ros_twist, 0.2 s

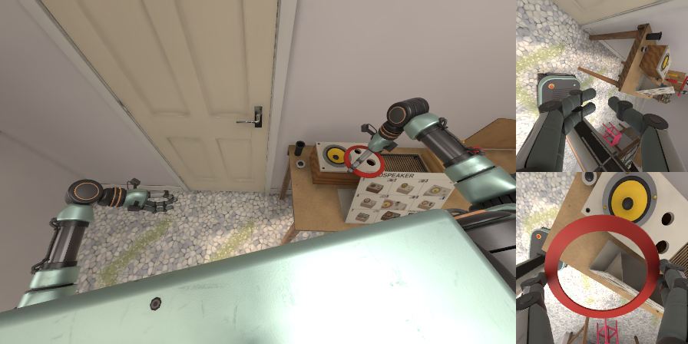R 411 -515 1102, -1 0 -100, 40 -92 0, 126, tips 0 -84 140, 12 83 141, -12 83 141. L 413 253 1060, 5 -66 -75, 14 -73 66, 17, tips 0 17 145, 12 -16 147, -12 -17 147. Base. Camera 115 -16 1670, 50 -11 -86, -21 -98 0

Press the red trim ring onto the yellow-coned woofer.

right_twist: {linear: {x: 0.008, y: 0.004, z: -0.001}, angular: {x: -0.01, y: 0.01, z: 0.00}}
right_gripper: {position: 0.126}
right_thumb: {thumb_x: 0.000, thumb_y: 0.000, thumb_z: 0.000}
right_index: {index_x: 0.000, index_y: 0.000, index_z: 0.000}
right_middle: {middle_x: 0.000, middle_y: 0.000, middle_z: 0.000}
left_twist: {linear: {x: 0.008, y: 0.004, z: -0.004}, angular: {x: -0.01, y: 0.01, z: 0.00}}
left_gripper: {position: 0.016}
left_thumb: {thumb_x: 0.000, thumb_y: 0.000, thumb_z: 0.000}
left_index: {index_x: 0.000, index_y: 0.000, index_z: 0.000}
left_middle: {middle_x: 0.000, middle_y: 0.000, middle_z: 0.000}
cmd_vel: {linear: {x: 0.239, y: 0.080}, angular: {z: -0.20}}
